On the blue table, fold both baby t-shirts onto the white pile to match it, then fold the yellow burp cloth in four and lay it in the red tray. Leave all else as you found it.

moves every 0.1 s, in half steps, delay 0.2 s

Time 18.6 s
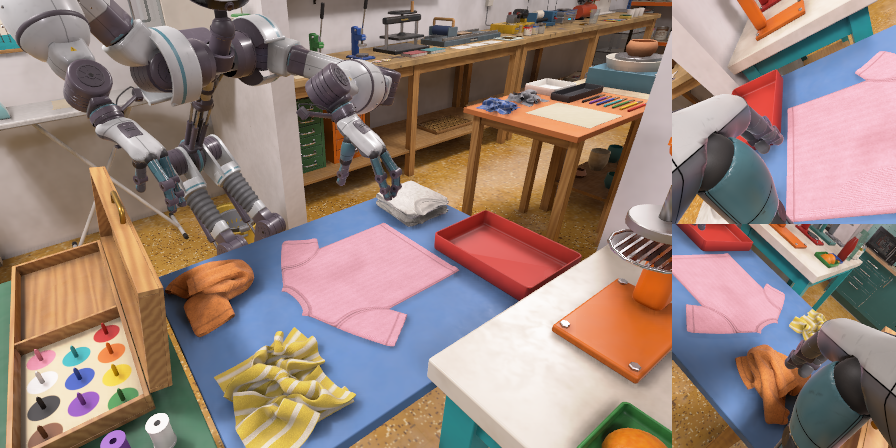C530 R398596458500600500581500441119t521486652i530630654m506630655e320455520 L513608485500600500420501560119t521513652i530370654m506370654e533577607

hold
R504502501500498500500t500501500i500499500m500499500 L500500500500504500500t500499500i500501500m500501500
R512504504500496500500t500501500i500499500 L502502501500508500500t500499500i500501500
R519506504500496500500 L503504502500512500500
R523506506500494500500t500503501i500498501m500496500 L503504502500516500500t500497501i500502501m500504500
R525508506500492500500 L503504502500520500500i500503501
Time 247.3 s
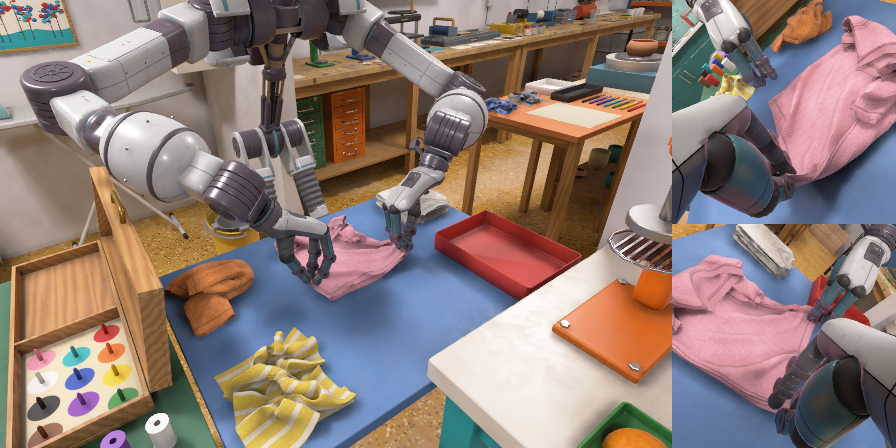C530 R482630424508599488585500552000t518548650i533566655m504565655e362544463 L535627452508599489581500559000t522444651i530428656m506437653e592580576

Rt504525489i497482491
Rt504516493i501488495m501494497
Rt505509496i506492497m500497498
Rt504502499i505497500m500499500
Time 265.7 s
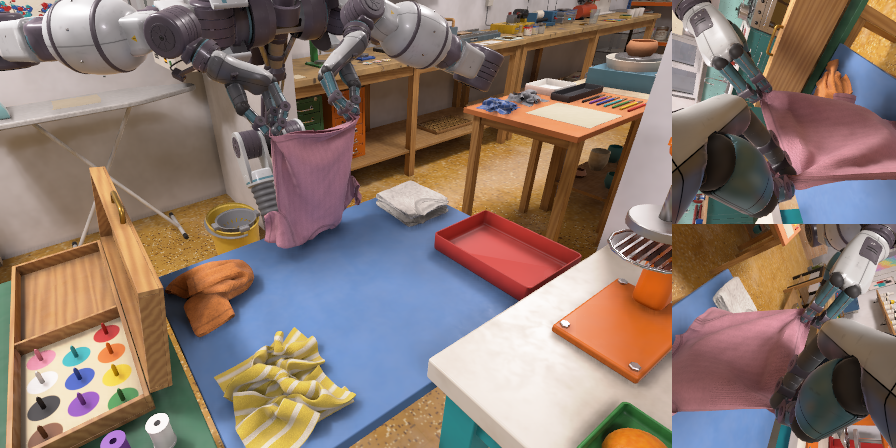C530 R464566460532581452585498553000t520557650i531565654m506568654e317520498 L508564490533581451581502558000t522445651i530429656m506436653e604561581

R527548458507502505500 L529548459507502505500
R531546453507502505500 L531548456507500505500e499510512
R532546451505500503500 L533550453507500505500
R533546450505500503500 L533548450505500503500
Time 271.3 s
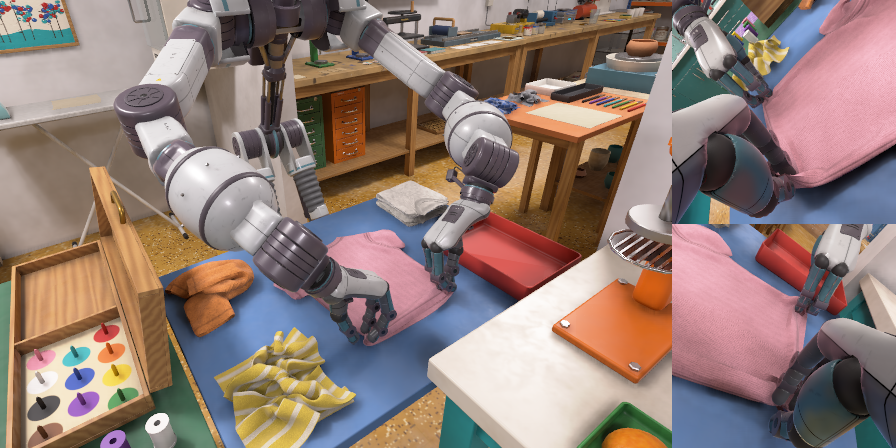C530 R507638392503600495588500547011t521542653i530573655m505574654e408554454 L553633422511598482581502558000t522445651i530429656m506437653e580576556

R498500499t500495500i500505500m500505500
R498500499t500499500i500501500m500501500
Rt500496500i500504500m500504500
R498500499t500494500i500506500m500506500
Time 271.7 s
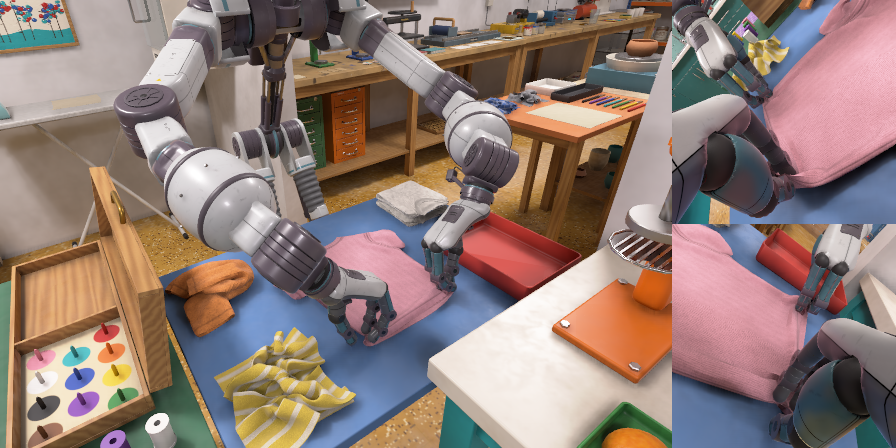C530 R507639391503600495588500547017t521539653i530576655m505577654e408555454 L553633422511598482581502558000t522445651i530429656m506437653e580576556

R498500499
hold
hold
hold
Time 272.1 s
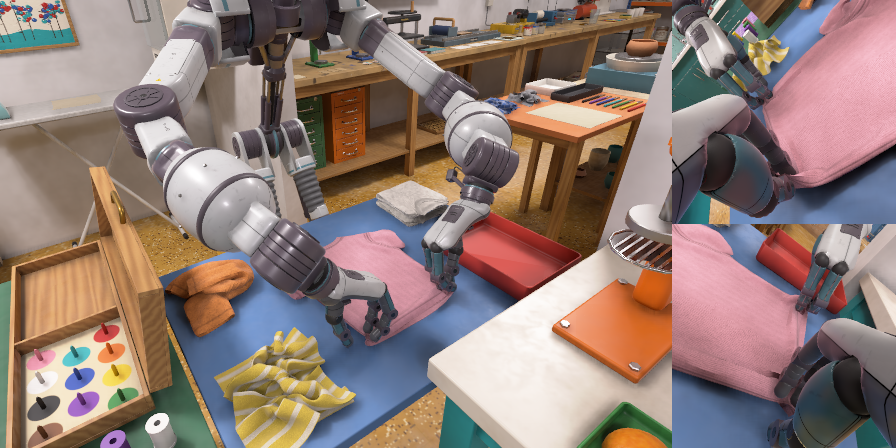C530 R506639391503600495588500547028t521533653i530582655m505582654e408555454 L553633422511598482581502558000t522445651i530429656m506437653e580576556

R499482502498500499500e488484496
R499464504
R498450506497500498500
R496452512495500497500
R498456516
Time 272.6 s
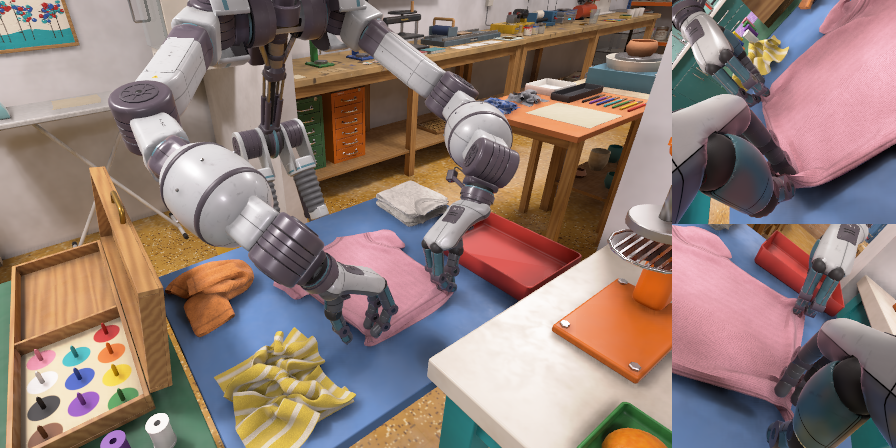C530 R507635391504600494588500547029t521533653i530583655m505583654e406552454 L553633422511598482581502558000t522445651i530429656m506437653e580576556

R499466522498500499500
R504474532e471480499
R505476545
R509478563503500500500
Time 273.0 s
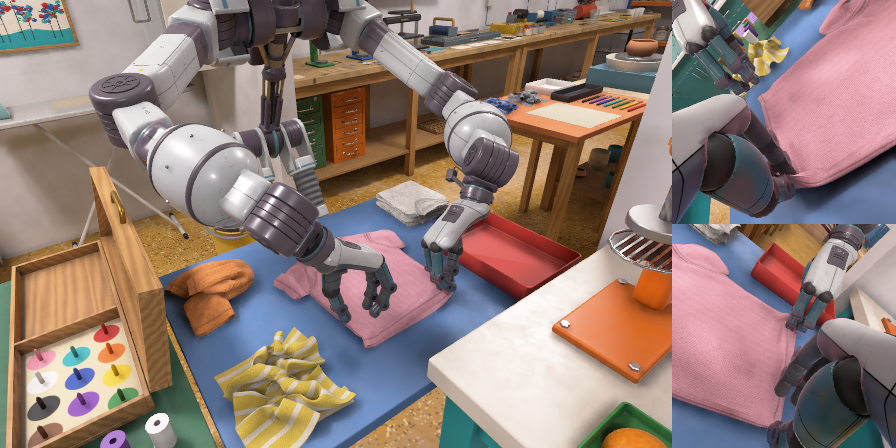C530 R506626395505600491588500547029t521533653i530583655m505583654e398548454 L553633422511598482581502558000t522445651i530429656m506437653e580576556

R511480579i500501500
R515484589503500502500
R518486596e470484504
R523490599e476484503
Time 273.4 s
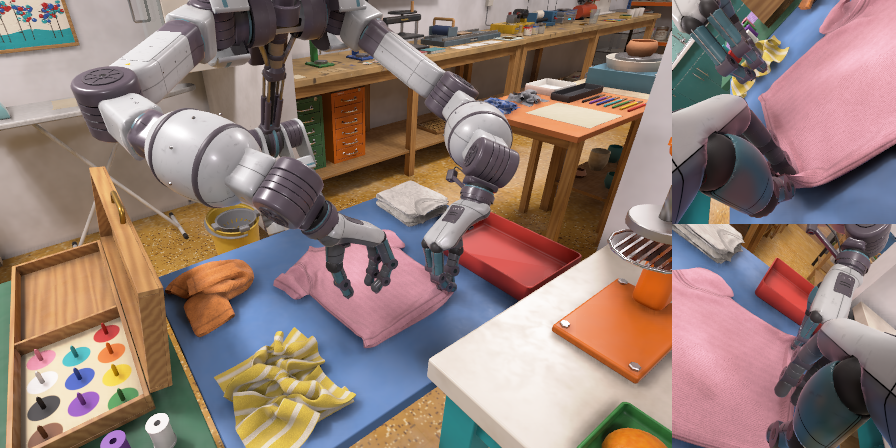C530 R508621407505600492588499547029t521533653i530583655m505583654e391545454 L553633422511598482581502558000t522445651i530429656m506437653e580576556

R522490597503500500500e482488502
R523496592504500501500
R522500584506500502500
R525504576
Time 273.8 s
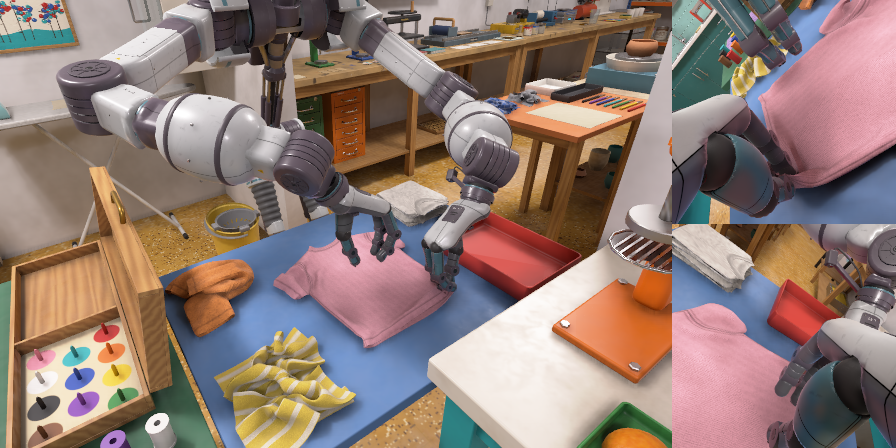C530 R512619426504600492589500546030t521533653i530583655m505583654e385542455 L553633422511598482581502558000t522445651i530429656m506437653e580576556

R527508573503502502500e512496496
R526510570505502503500
R526510567506502502500
R527514563504502501500
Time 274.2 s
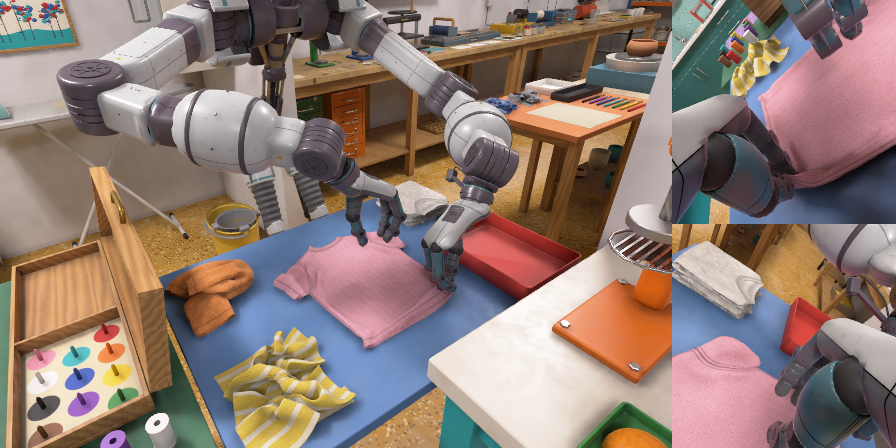C530 R518619445502600495589500546030t521533653i530584655m505583654e386541454 L553633422511598482581502558000t522445651i530429656m506437653e580576556

R525514559
R522514552503502502500
R521516547e522502496
R520514538
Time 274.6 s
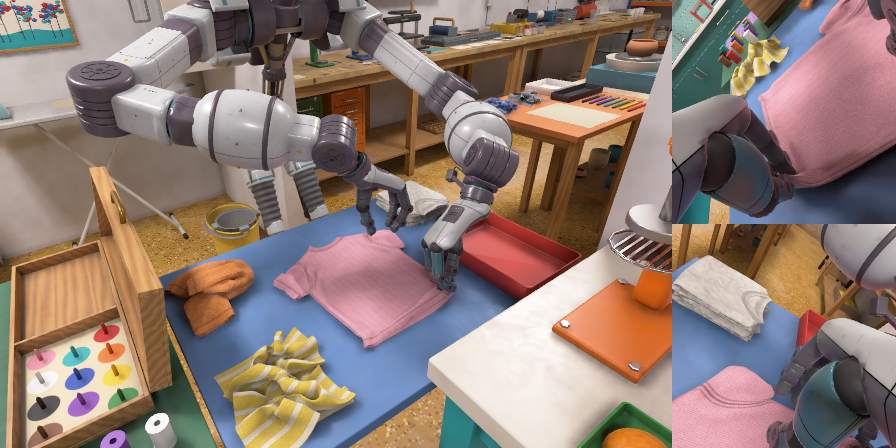C530 R523622459501600498590500544030t521533653i530584655m505583654e390543454 L553633422511598482581502558000t522445651i530429656m506437653e580576556

R515512530503500500500
R509508519
hold
R500500500500500500500
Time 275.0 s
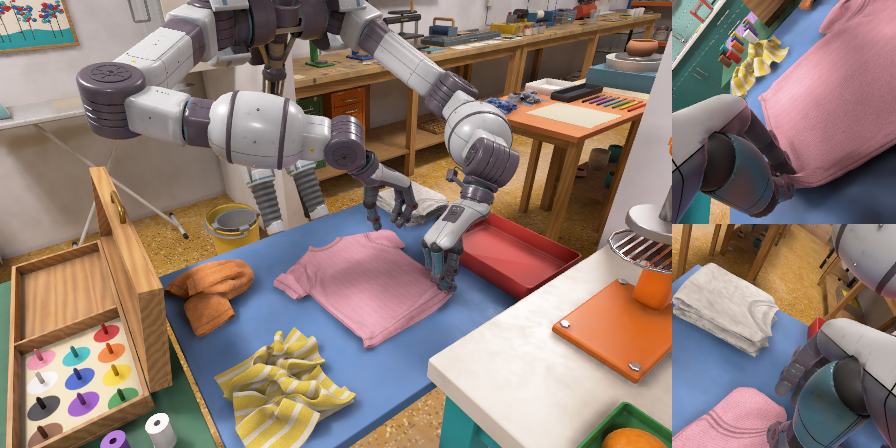C530 R527625468500600500590500544030t521533653i530584655m505583654e394544453 L553633422511598482581502558000t522445651i530429656m506437653e580576556

hold
hold
R502508504
R503516510501498498500
R507526515502498497500
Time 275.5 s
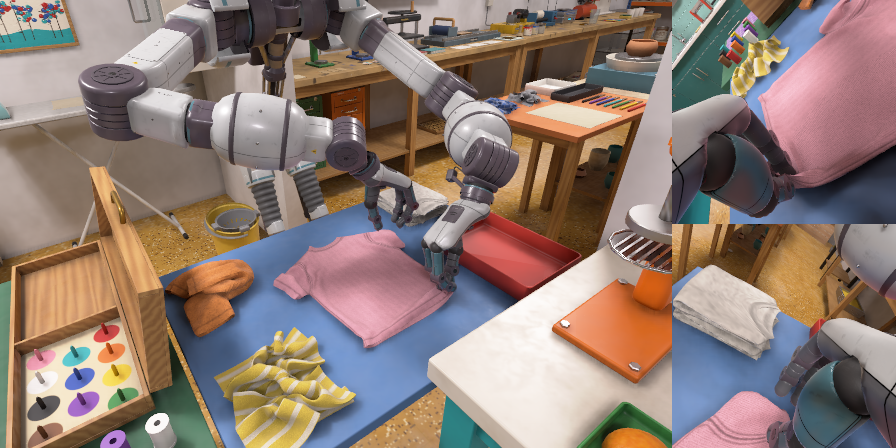C530 R527625469500600500590500544030t521533653i530584655m505583654e395544453 L553633422511598482581502558000t522445651i530429656m506437653e580576556

R508530516502498497500
R507532517501498496500
R507530517501498496500
R507526515502498497500e506512502
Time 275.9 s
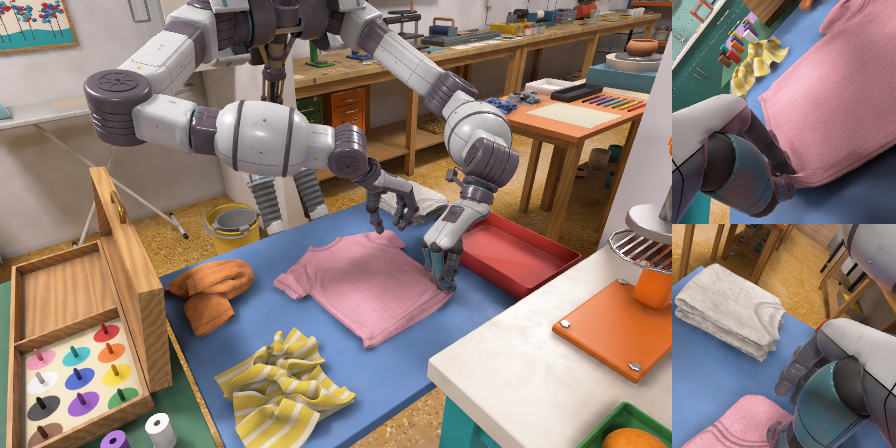C530 R529630472501600501589498545030t521533653i530584655m505583654e396548454 L553633422511598482581502558000t522445651i530429656m506437653e580576556

R506520512502498497500
R504512508
hold
hold
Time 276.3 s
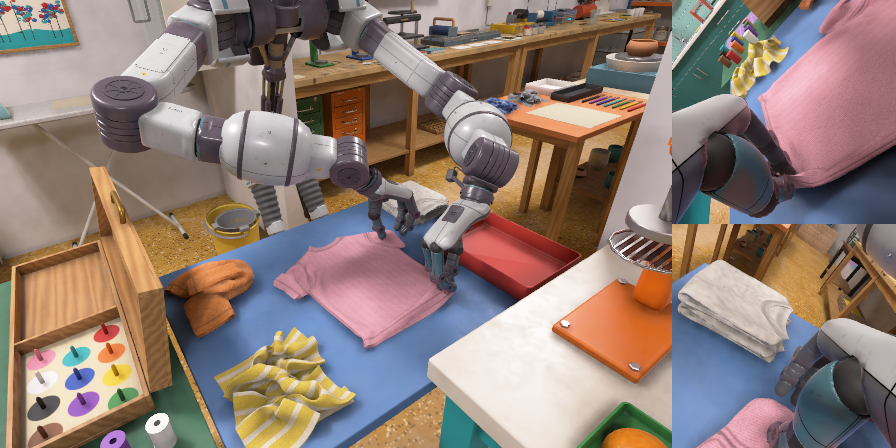C530 R530636475504600502589495546030t521533653i530584655m505583654e397551454 L553633422511598482581502558000t522445651i530429656m506437653e580576556

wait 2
R500502500
R500506500
R500506500
R500506500
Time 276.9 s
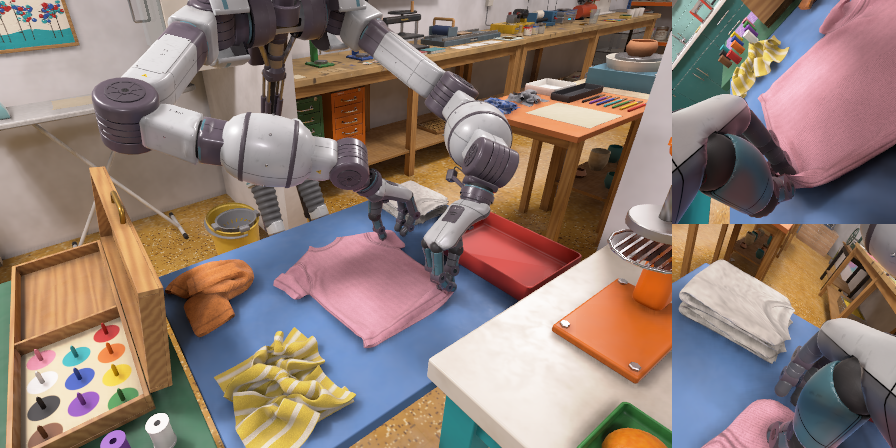C530 R530636475504600503589495546030t521533653i530584655m505583654e397551454 L553633422511598482581502558000t522445651i530429656m506437653e580576556

R501506498
R500506500
R500504500
R500506500
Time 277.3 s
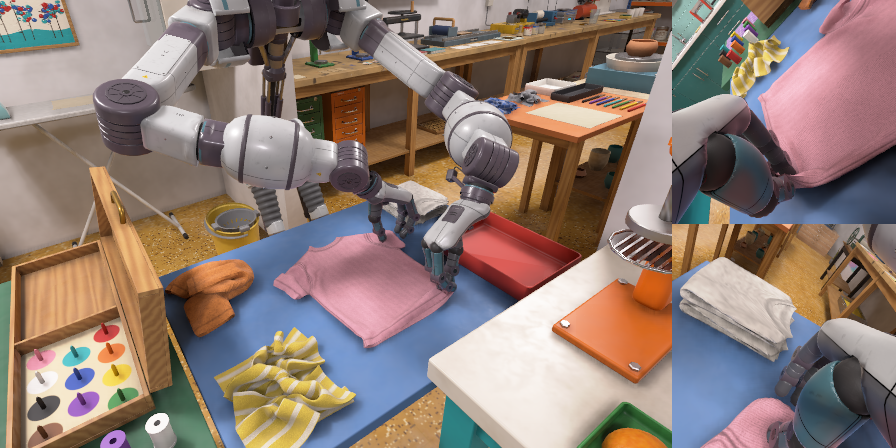C530 R530638475504600503588495546030t521533653i530584655m505583654e398552455 L553633422511598482581502558000t522445651i530429656m506437653e580576556

R501506498
R500506500
R500506500t501499500
hold
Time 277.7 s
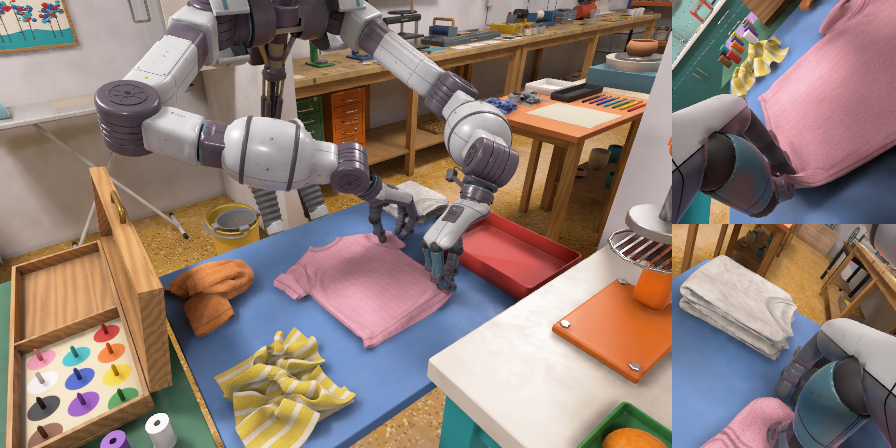C530 R531639475504600503589495546030t521533653i530584655m505583654e398553455 L553633422511598482581502558000t522445651i530429656m506437653e580576556

hold
R498506499t501501500i500499500
R497506498t501506499i499496499m500498499
R495506497t500501500i500499500m500499500
R495504497t500503500i500497500m500497500
R494504498t501506499i500496499
R494504498t500498500i500499500m500499500
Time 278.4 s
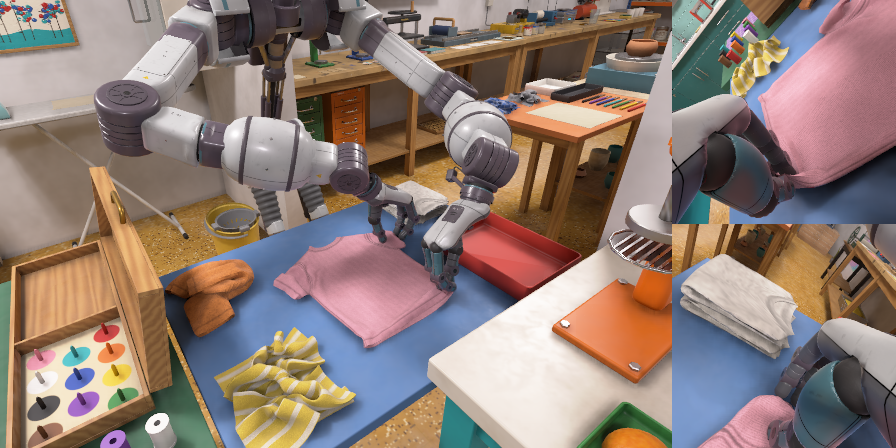C530 R530639475504600502589495546026t521535653i530581654m505582654e398553455 L553633422511598482581502558000t522445651i530429656m506437653e580576556

R494504498t500500501i500498500m500497500
R495504497t500500501i500498501m500496500
R495506497i500497500m500496500
R494506498t500502501i500496500m500495500
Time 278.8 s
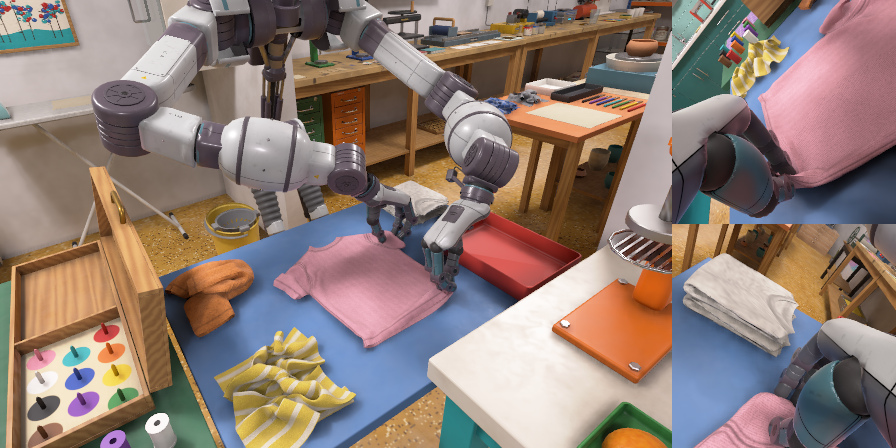C530 R529639474504600502589495546021t522538652i530579654m505580654e396553455 L553633422511598482581502558000t522445651i530429656m506437653e580576556

R494506498i500495500m500496500
R494506498t500501501m500495500
R494506498t500502500i500495500m500495500
R494508498t500502501i500495500m500495500
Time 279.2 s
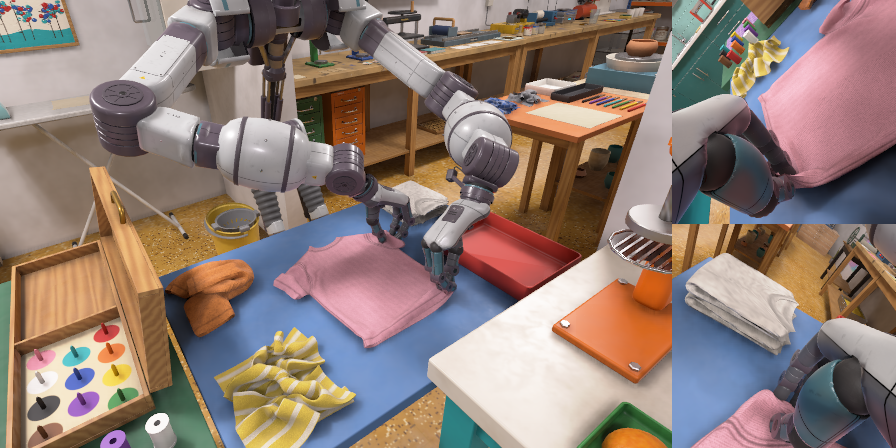C530 R528639474504600502589495546011t522543653i530575655m505574654e395553455 L553633422511598482581502558000t522445651i530429656m506437653e580576556

R495506497t500502501i500495500m500495500
R497506498t500502501i500494500m500495500
Rt499503500i500494500m500495500
Rt499504500i500493499m500494500
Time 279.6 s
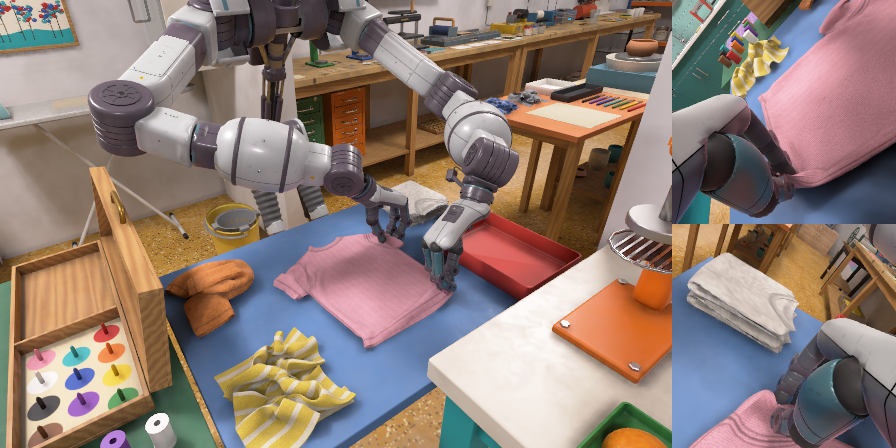C530 R527639473504600502589495546001t522547653i530570655m505568654e395553455 L553633422511598482581502558000t522445651i530429656m506437653e580576556

Rt499505500i500493499m500494500
Rt500511497i499489497m501496498
Rt502525490i498479492m501490495
Rt504538482i498470486m502486492
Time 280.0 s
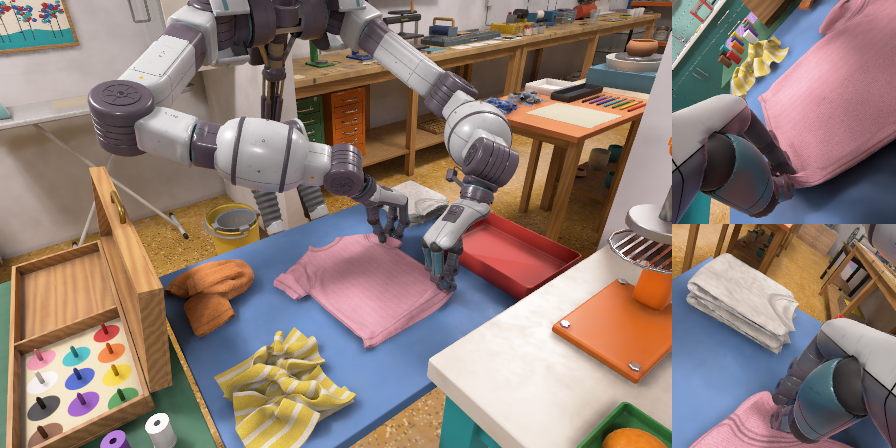C530 R527639473504600503589495546000t522548654i530568656m505564656e395553455 L553633423511598482581502558000t522445651i530429656m506437653e580576556

Rt505539482i498469486m501485492
Rt505539482
hold
Rm503490494
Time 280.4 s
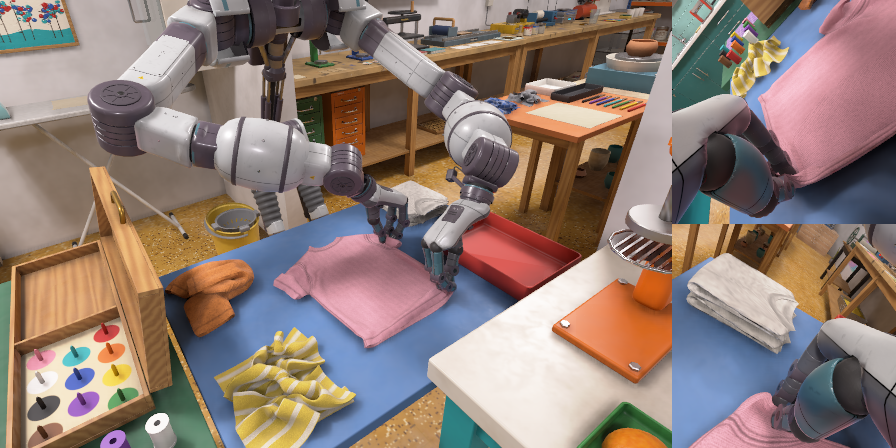C530 R527639473504600503589495546000t521548654i530566656m505563655e395553455 L553633423511598482581502558000t522445651i530429656m506437653e580576556

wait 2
R494500498 L500498497506500502500
R492490497 L497494493513500502500
R489478495501500498500 L495490489519500504500
R487468494 L494490488523500506500
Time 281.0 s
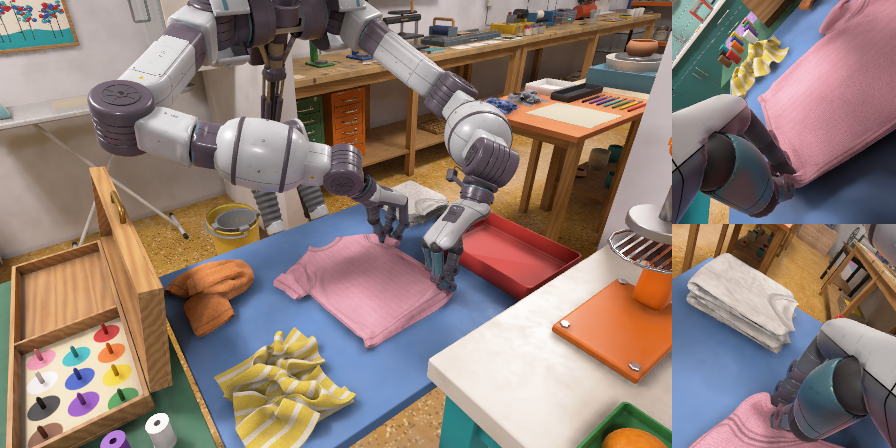C530 R527638473504600503589495546000t522548654i531566656m504559654e394553455 L553633423511598483581501558000t522445651i530429656m506437653e579575555

R483466490502498497500 L492488487524498505500
R482466487 L489490488523498502500
R477470484502500497500 L486490488518500495500
R474472484503500495500 L484492488511500491500
